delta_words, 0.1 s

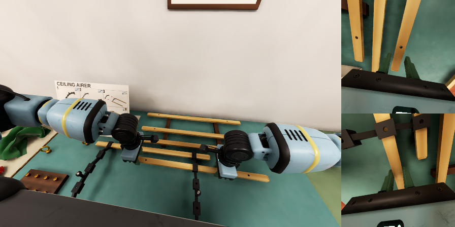R 198 514 180, -1 100 0, 14 0 99, 23. L -141 493 228, 1 100 -2, -13 -1 -99, 36. Base. Head 8 44. Camera 564, 0 69 72, 100 0 0

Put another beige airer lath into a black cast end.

R right 1 down 1 tipaway 0 close 23 L down 17 away 1 cw 1 B500500500 E501500
